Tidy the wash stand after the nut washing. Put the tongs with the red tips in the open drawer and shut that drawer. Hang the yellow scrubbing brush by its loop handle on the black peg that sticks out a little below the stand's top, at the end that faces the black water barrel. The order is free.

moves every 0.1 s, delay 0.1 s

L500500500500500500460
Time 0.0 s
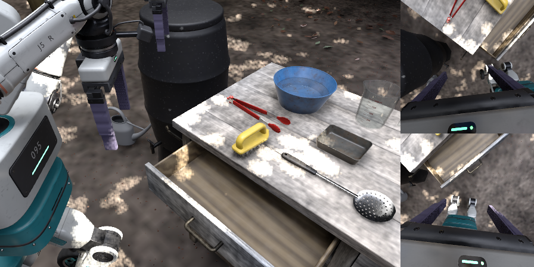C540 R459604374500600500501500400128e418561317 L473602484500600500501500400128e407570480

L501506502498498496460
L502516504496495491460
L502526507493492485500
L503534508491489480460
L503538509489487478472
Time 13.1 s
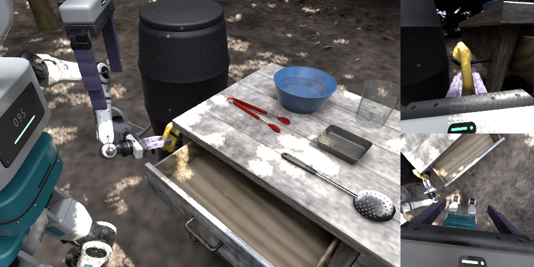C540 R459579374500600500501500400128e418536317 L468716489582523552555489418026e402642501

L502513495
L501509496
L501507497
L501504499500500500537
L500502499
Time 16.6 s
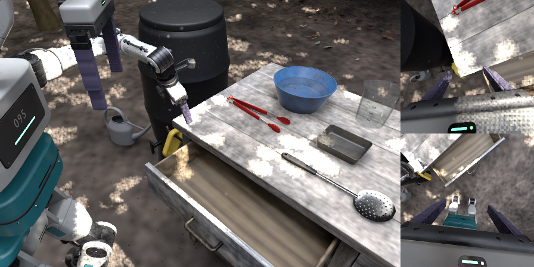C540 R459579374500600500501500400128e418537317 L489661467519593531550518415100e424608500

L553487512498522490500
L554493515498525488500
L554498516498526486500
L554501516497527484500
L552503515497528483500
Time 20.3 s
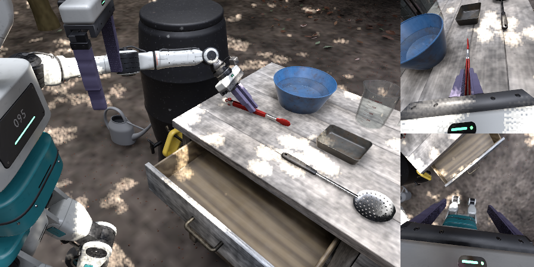C540 R459579374500600500501500400128e418537317 L556671483565570471452509413012e439620483

L500502500500499500494
L500502500500500501492
L500501499500500500490
L501499499500500500492
L500499500500500500493
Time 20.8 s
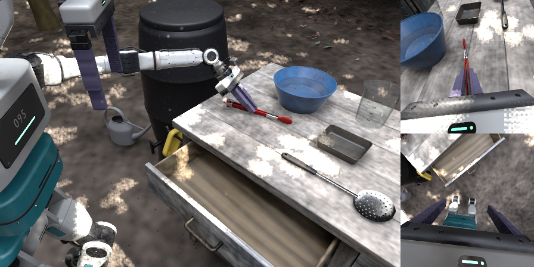C540 R459579374500600500501500400128e418537317 L556672483565570471452508412014e439620483

L500499500500500500493
L500499500500500500494
L500499500500500500494
L500500500500500500494
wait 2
L497490499e494493509
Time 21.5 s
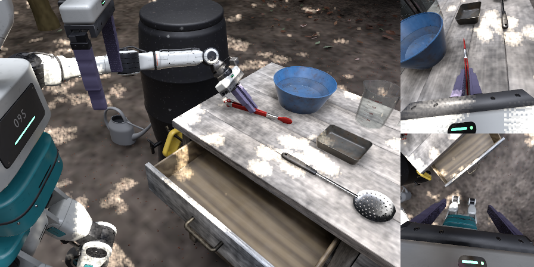C540 R459579374500600500501500400128e418537317 L556672483565571471452508413011e439620483

L494480498e488490516
L490472497e485492519
L487470493e483492520
L482471484500502500500
L478476473499503501500
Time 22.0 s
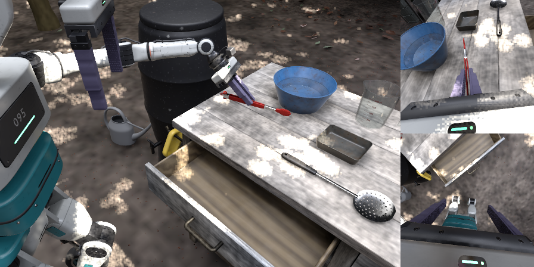C540 R459579374500600500501500400128e418536317 L551660480565571472453509412011e433616491

L476486463499504502500
L475494456499506502500
L474500452499506502500
L473501452499506502500
L473502451499506503500e495498504
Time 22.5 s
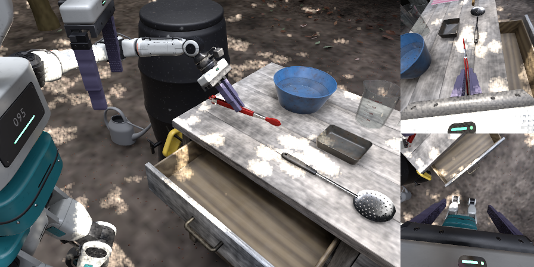C540 R459579374500600500501500400128e418536316 L537655459560573466445507416011e425615499

L474502451499506503500e498497502
L474501451499506502500e500500500
L473501452500506502500e503500498
L473501452500506502500e504500497
L474501452499505503500e508500494
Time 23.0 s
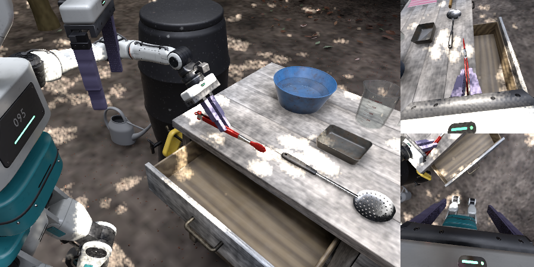C540 R459579374500600500501500400128e418537317 L523656432553575461437504423011e424614500

L475501454499505503500
L477501458499505502500
L481501465499504501500
L486501474499503501500
L491500484499502501500
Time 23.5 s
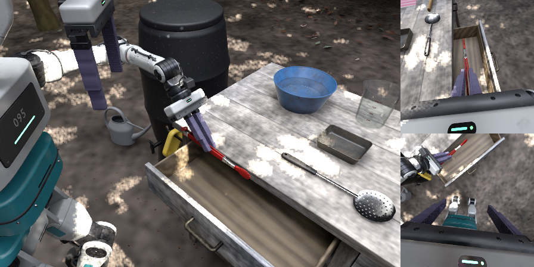C540 R459579374500600500501500400128e418536317 L511657410547576456431501428011e429615496

L495500492
L498499497500501500500
hold
hold
hold
L501511500502500502500
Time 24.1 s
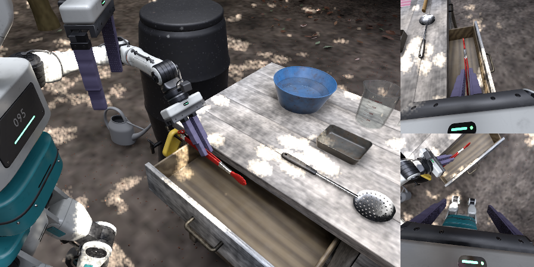C540 R459579374500600500501500400128e418536317 L509657407546577455429500429011e430615495

L501523499504500504500
L502535498505500505500
L502543498506500506500
L502549499508500507500e514509482
L501551499508499508500
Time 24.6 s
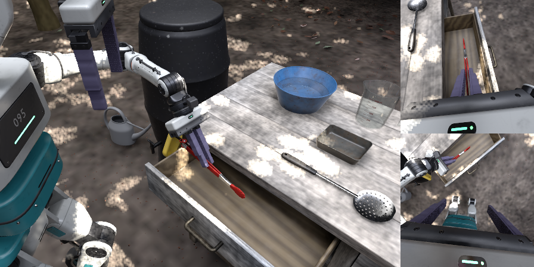C540 R459579374500600500501500400128e418536317 L510671406539583460429500429011e434619490

L501547498507499507500
L501544499505500505500
L500539500504500504500
L498535502505500504500
L497532503508500507500
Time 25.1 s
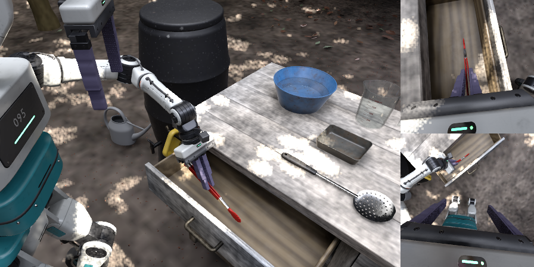C540 R459579374500600500501500400128e418536317 L510696406528591471430499429011e440626480

L496530504511500511500
L496526504511500512500
L497519503509500509500
L498513502507500506500
L499508501504500504540
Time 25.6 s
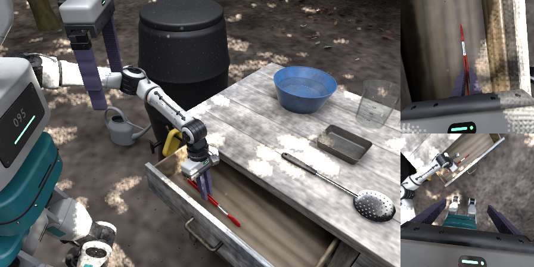C540 R459579374500600500501500400128e418536317 L508711408513598486430499429012e445629467

L500504500502500502540
L499502500501500501540
L500500500501500500540
L500500500501500501540
L500499500500500501530
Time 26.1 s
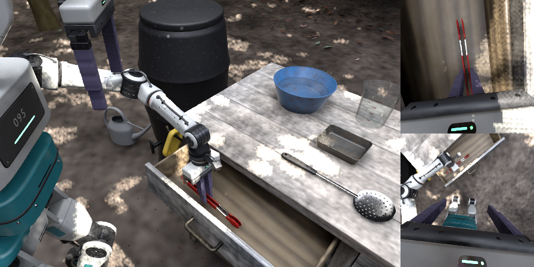C540 R459579374500600500501500400128e418536317 L508713408510599490430500429029e447630464

L500499500500500500500
hold
hold
hold
hold
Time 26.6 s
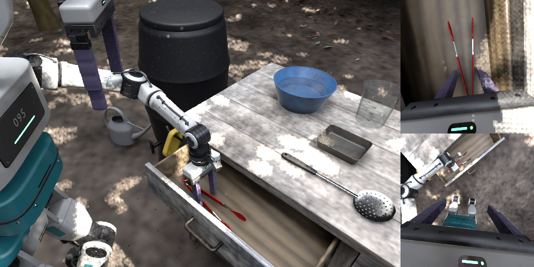C540 R459579374500600500501500400128e418536317 L508713408510599490430500429059e447630463

hold
L499490501501500501500e503491501
L498479502502500502500
L498467503503500502500
L497460503503500503500
L497454503503500504500
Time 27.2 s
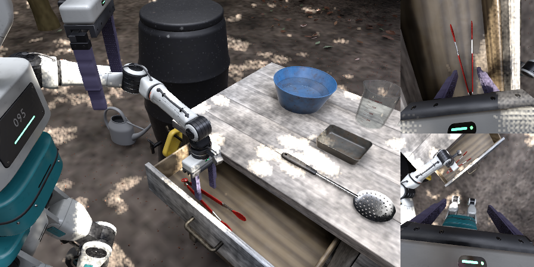C540 R459579374500600500501500400128e418537317 L507702409507599493430500429059e448625464

L494452502504500505460
L486454497505500503460e506473498
L477460491506500501460e504478499
L467473485506500499500e502486500
L460487478506500497460
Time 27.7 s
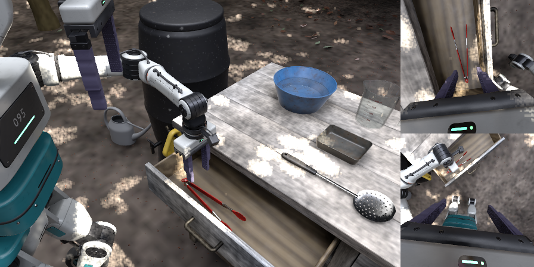C540 R459579374500600500501500400128e418536317 L500679407504600502430504429047e451612464

L457495476507500495464
L458499475507500493500
L462508474510500491500
L468518473513500488500
L478528476515500486500
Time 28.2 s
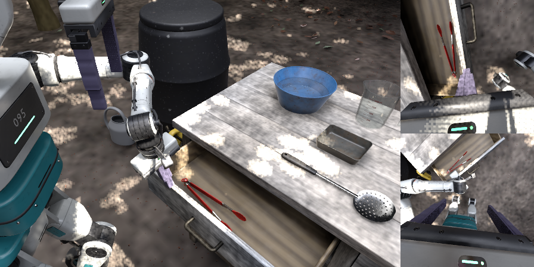C540 R459579374500600500501500400128e418537317 L478679393518597518432525431000e453611458

L487535482516499485500e505506442
L498538493515499485500e501504449
L507536503512500487500e497511463
L511530510509501491500e496515480
L513523514506501494500e498510495
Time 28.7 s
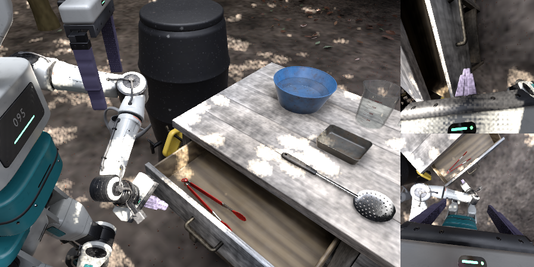C540 R459579374500600500501500400128e418536317 L475697389541580542444559443000e455616431

L515513516503500497500
L517505517
L519501519
L521500522
L530500531
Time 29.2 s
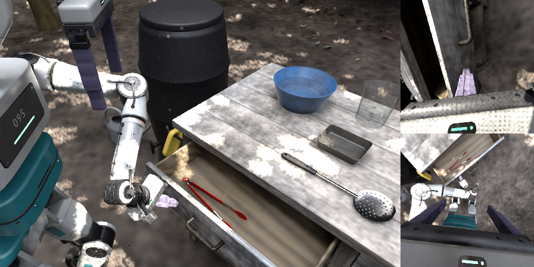C540 R459578374500600500501500400128e418537317 L483702396544578545445563445000e454618433

L534500535
L536500537
L536500537
L536500537
L536500537
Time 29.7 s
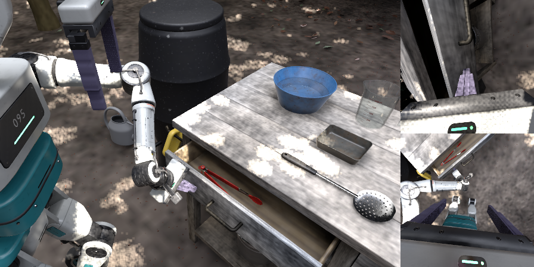C540 R459578374500600500501500400128e418537317 L499702412544578545445563445000e455615446

L535500536
L533500534
L530500530
L526500527
L521500522
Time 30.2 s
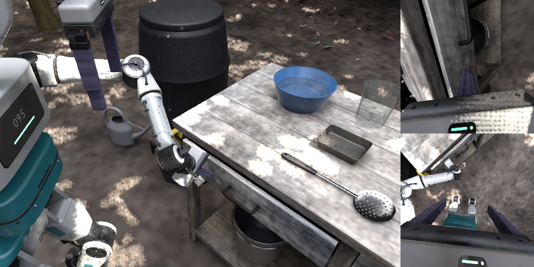C540 R459578374500600500501500400128e418537317 L513702427544578545445563445000e453614455

L517500517
L512500513
L509500509
hold
hold
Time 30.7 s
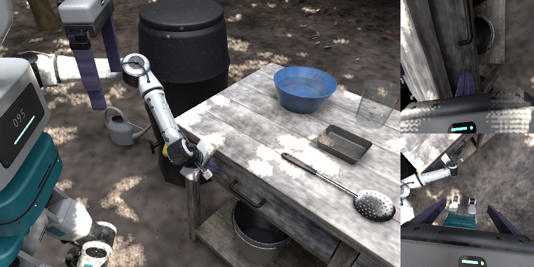C540 R459578374500600500501500400128e418537317 L518702432544578545445563445000e453614457

hold
L505500505
L506500506
L507500508
L507500508
L507500508
L507500508
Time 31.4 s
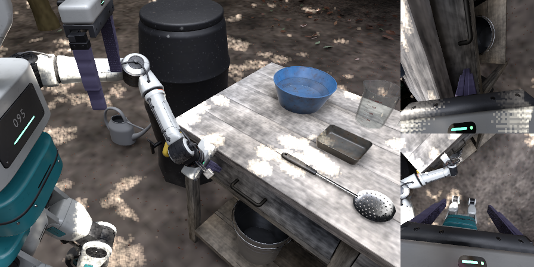C540 R459579374500600500501500400128e418537317 L519702433544578545445563445000e453614458

L507500508
L508500509
L509500510
L501501501500500499500
L501501501501500499500
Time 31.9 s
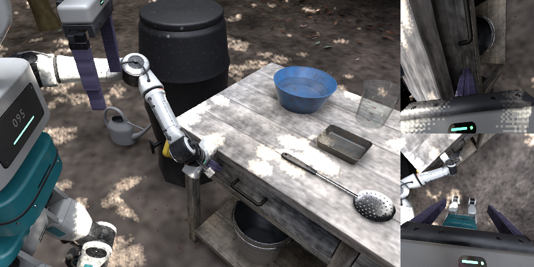C540 R459578374500600500501500400128e418537317 L520702434544578545445562445000e453614458

hold
hold
hold
hold
L494497495501500499500
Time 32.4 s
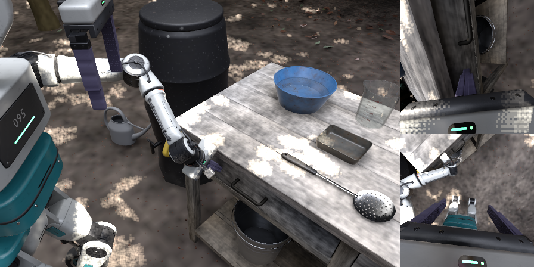C540 R459579374500600500501500400128e418537317 L520702434544577545445563445000e453614458

L487493487501500499540
L480488478500500500540
L475484474499500500540
L473483472500500500540
L473482473500500500540e504490487
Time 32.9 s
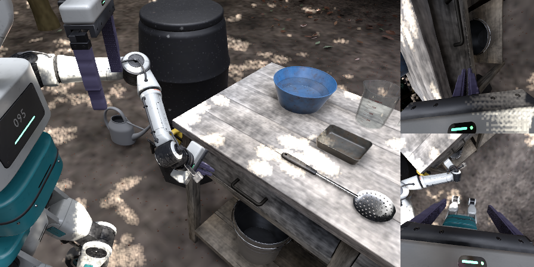C540 R459579374500600500501500400128e418537317 L510696424545577545446564445016e453612456

L478484477500500500540
L483488483500500501534
L489493489
L495497495
L498499498
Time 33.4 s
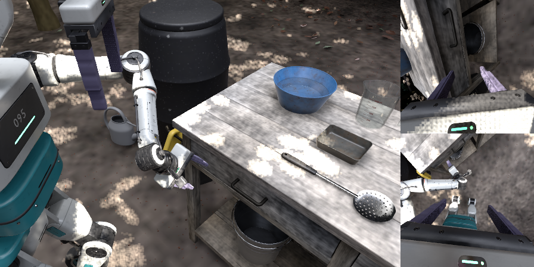C540 R459579374500600500501500400128e418537317 L501690415545577545446564445080e455608452

hold
hold
hold
hold
hold
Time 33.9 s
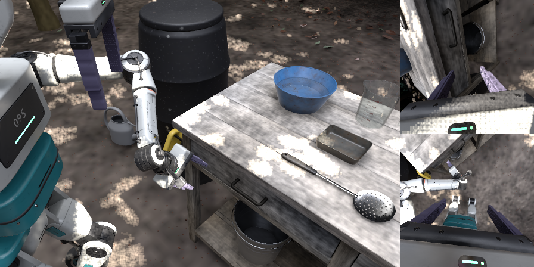C540 R459579374500600500501500400128e418537317 L501690414545577545446564445080e455608451

hold
hold
hold
